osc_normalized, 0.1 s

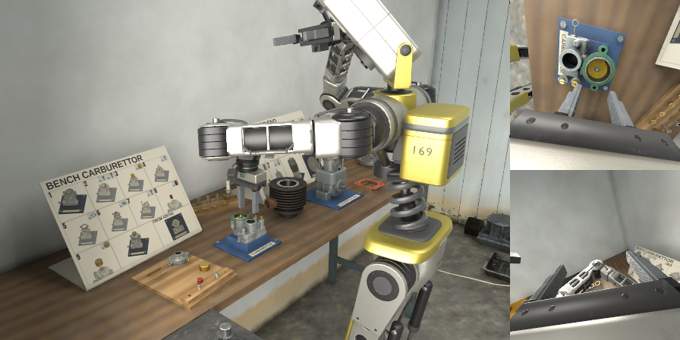R 295 82 1421, 27 96 -7, 95 -27 -15, 110. L 427 116 927, 1 0 -100, 99 -10 1, 48. Base. Camera -371 1106 1482, 58 -75 -33, -79 -61 -2

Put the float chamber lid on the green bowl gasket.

[0.000, 0.000, 0.000, 0.000, 0.000, 0.000, -1.00, 0.025, 0.086, 0.018, 0.016, -0.039, -0.105, 0.13, 0.000, 0.000, 0.000]
